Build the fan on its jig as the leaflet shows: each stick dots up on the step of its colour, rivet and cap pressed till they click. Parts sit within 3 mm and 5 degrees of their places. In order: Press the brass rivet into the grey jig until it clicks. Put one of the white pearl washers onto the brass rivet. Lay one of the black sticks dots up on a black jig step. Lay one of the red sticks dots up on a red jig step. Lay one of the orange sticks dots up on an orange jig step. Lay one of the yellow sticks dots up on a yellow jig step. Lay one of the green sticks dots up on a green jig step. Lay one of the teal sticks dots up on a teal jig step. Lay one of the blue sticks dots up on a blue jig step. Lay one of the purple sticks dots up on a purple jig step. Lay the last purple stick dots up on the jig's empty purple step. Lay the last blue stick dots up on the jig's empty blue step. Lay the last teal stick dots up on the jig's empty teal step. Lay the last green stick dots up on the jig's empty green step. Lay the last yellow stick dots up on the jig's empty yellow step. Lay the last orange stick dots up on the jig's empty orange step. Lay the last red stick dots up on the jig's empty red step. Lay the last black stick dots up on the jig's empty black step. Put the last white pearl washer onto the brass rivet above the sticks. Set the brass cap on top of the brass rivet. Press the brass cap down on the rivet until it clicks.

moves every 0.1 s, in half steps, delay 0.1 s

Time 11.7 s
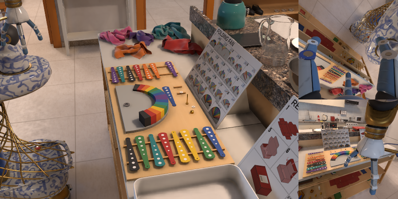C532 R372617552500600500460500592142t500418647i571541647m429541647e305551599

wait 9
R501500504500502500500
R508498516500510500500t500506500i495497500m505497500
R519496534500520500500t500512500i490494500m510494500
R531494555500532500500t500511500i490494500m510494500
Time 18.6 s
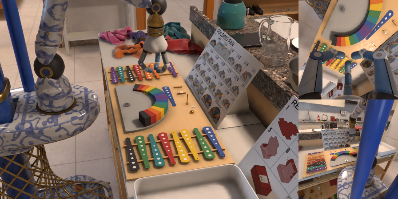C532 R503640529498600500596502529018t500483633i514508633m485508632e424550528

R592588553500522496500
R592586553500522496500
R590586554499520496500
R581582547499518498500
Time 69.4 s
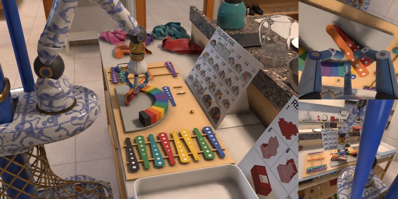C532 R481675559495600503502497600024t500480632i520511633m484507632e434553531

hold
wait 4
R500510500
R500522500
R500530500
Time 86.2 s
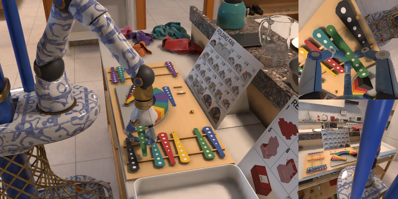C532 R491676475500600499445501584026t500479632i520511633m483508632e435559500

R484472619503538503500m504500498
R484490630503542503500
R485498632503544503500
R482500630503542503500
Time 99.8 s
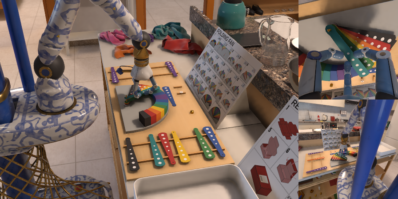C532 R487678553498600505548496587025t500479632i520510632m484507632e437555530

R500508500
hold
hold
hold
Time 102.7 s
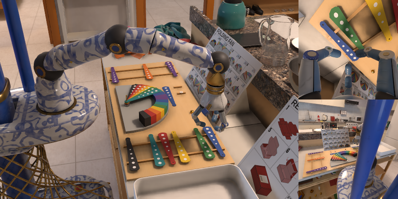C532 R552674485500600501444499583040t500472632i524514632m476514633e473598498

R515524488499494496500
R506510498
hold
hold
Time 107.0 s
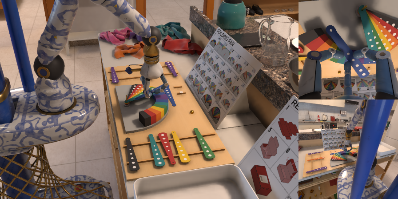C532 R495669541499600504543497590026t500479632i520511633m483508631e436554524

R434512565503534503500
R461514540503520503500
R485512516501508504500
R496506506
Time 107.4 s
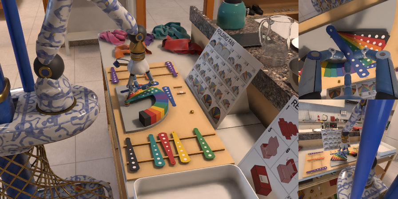C532 R484671553499600505561497579026t500479632i520511633m483508631e429551530

hold
hold
hold
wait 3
R510502492
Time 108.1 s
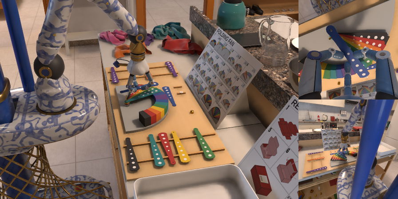C532 R483672553498600505561497579026t500479632i520511633m483508631e430552530

R519504487503498501500
R521506488
R517508489
R511508494500500500500
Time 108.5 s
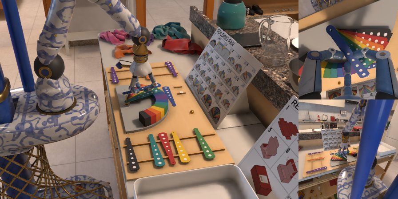C532 R486672551497600506561497579026t500479632i520511633m483508631e433553529

R504508499
R500508500
R500506500
hold
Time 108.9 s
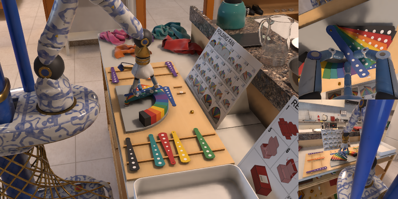C532 R488674550497600506561497579026t500479632i520511633m483508631e435554529

R500500500
hold
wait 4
R500508500
R500518500
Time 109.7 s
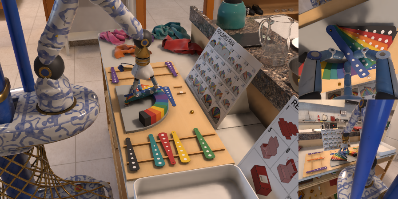C532 R488675550497600506561497579026t500479632i520511633m483508631e435554529

R500522500
R500522500
R500516500
R500508500
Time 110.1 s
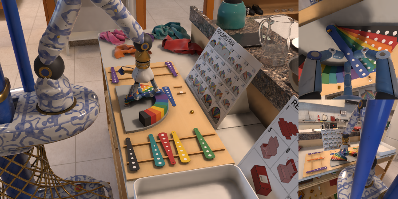C532 R488679550497600506561497579026t500479632i520511633m483508631e439556529

R500502500
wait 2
R500500500t500501499i495498497m503500499
R500502500t500498500i499500499m499502500
Rt500494501i503502500m495505501
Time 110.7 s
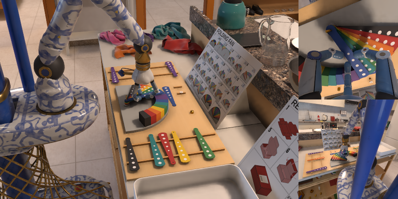C532 R488680550497600506561497579026t500479632i520511633m483508631e439556529

R499500498t500493501i504503500m493506501
R501500497t500494501i505503500m493505501
R501498497t500497500i503502500m497502501
R500486500500502500500t500499500i501501500
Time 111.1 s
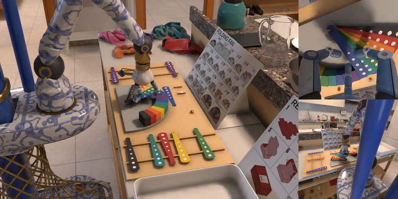C532 R488681550497600506561497579038t500473632i523513632m477513632e440556529

R495472508500506500500
R483458528499520503500
R470452552499538503500
R457466574496556501500
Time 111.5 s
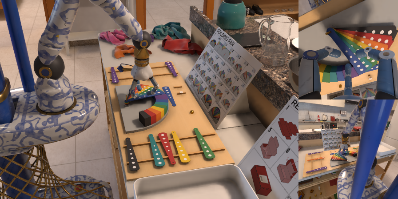C532 R486675553497600506566497575040t500472632i524514632m476514633e435554530

R448484590495568504500
R444496597497574503500
R443500598496576501500
R441500601496576501500
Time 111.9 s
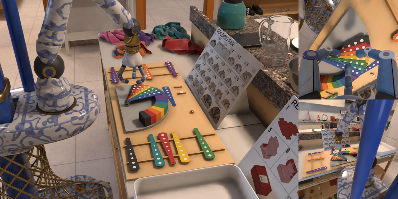C532 R475670571498600504594500535040t500472632i524514632m476514633e427551537

R441500601498576501500
R441500601498578501500
R443500600498576501500
R443508600500576500500
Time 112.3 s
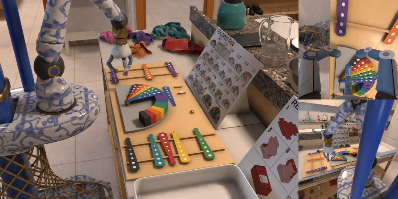C532 R462670593500600502597501477040t500472632i524514632m476514633e424552546

R444518596500572500500
R451532582500562500500
R464544564500550500500
R479538540500532500500
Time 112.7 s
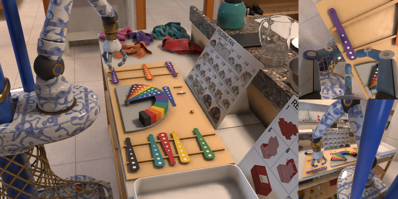C532 R450674614500600500573500431040t500472632i524514632m476514633e423556560

R491522516502514499500
R499510503
hold
hold
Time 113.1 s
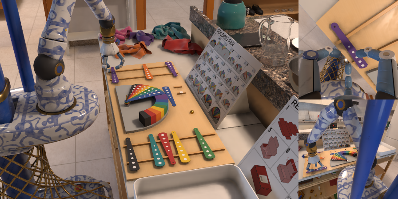C532 R446680619501600500561500421040t500472632i524514632m476514633e423560566

hold
hold
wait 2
R501510502
R503522503
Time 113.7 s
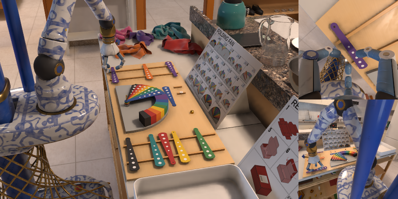C532 R447680619501600500561500421040t500472632i524514632m476514633e423560566

R503530503
R503528503
R501520502
R500510500
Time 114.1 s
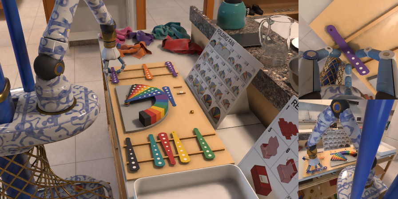C532 R447687620500600500561500421040t500472632i524514632m476514633e425562570

R499504498
hold
hold
Rt500504500i498499500m503498500
Rt500506500i496497500m505497500
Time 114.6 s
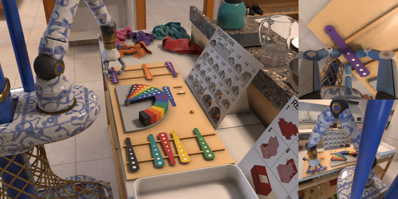C532 R447687620501600500561500421040t500472632i524514632m476514633e426563571

hold
Rt500503500i496497500m505497500
Rt500502500i496498500m504498500
Rt500502500i500501500
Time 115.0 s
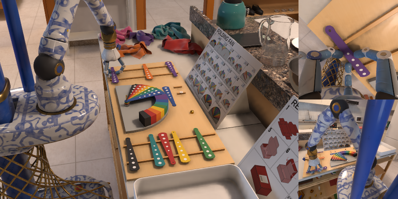C532 R447687620501600500561500421029t500478633i521512633m481511633e426563571

Rt500503500i500501500
Rt500502498i494497497m505497497
R500498500
R502484495501496502500t500502498i493496497m505498497
R506464487501490502500
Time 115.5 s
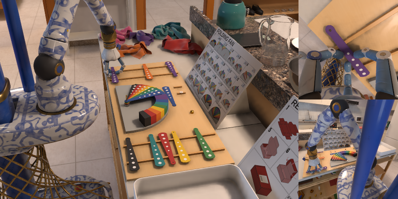C532 R447687620500600500562500421026t500479632i520511633m483508632e426563571

R518436468500478500500m505499498
R529418445500464500500
R540430419501446502500
R551456402503434501500
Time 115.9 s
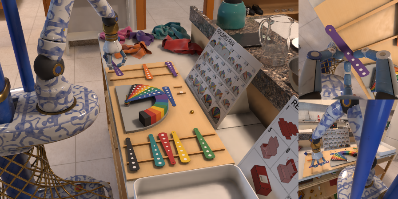C532 R452672611500600502577501437026t500479632i520511633m483508632e424556559

R560478390502424499500
R561494383501420497500
R561500383502420499500
R561500382502420499500
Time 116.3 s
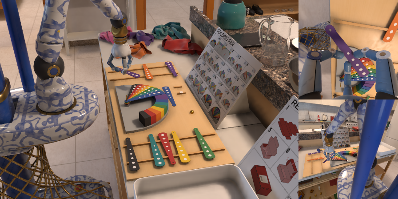C532 R465668587500600504599501489025t500479632i520511633m483508632e422551543

R560500380501418497500
R561502383500420496500
R555506394500428496500
R548512410501438497500
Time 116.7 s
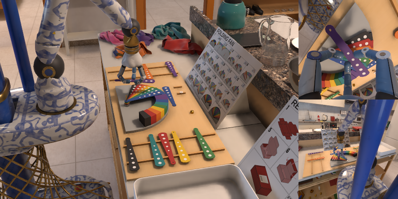C532 R479669562499600506588498548025t500479632i520511633m483508632e424550534

R530514442499460498500
R514514474499484498500
R504508492499494498500
hold
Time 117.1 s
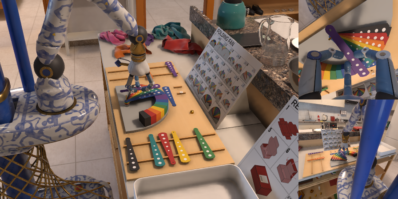C532 R484672551499600506573496568025t500479632i520511633m483508632e429552530

hold
hold
hold
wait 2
R510500492
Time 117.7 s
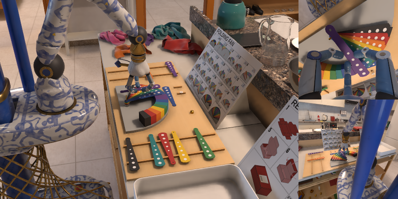C532 R484672551499600506573496568025t500479632i520511633m483508632e429552531

R518502485
R520504484
R517506487501502497500
R510510492
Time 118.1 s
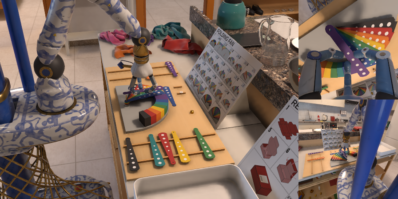C532 R488672548499600506573496568025t500479632i520511633m483508632e432552530

R503510497
R500508500
R500506500
hold
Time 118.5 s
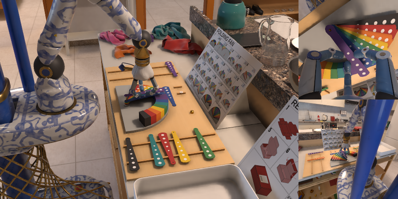C532 R489674548500600507573495568025t500479632i520511633m484508632e434553529

hold
hold
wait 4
R500508500
R500516500
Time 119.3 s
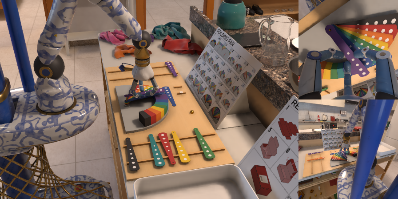C532 R489675547500600507573495568025t500479632i520511633m484507632e434553530

R498520501
R498518501
R500514500
R500508500
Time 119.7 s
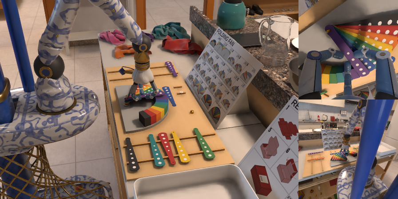C532 R489679548500600507573495568025t500479632i520511633m484508632e437555530

hold
hold
R500500500
R500502500t500499500i496498498m502501499
Rt500496501i500501499m496504500
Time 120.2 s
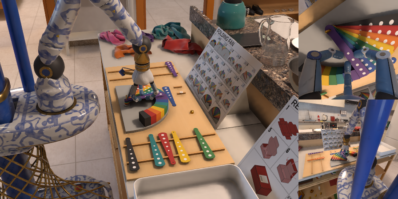C532 R489680548500600507573495568025t500479632i520511633m484508632e438555530

R501500497t500493502i504503500m493506501
Rt500493501m492507501
R501498497t500496500i504503500
R503486501500498500500i502501499m497502500
